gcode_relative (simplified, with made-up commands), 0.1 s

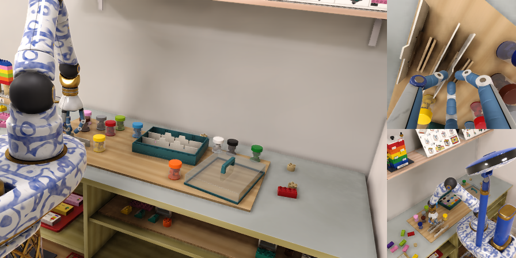R 438 194 62, 0 0 -100, 100 0 0, 16, tips 0 -16 147, 14 8 146, -14 8 147. Base. Camera -629 -697 625, 88 31 -36, 36 -93 10

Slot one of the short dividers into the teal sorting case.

G91 G1 X0.0 Y0.3 Z-3.2 A0.0 B0.0 C0.0 S10.4
M100 (thumb) 0.0 3.1 0.0
M100 (index) -2.0 -1.1 0.0
M100 (middle) 2.6 -1.6 -0.1
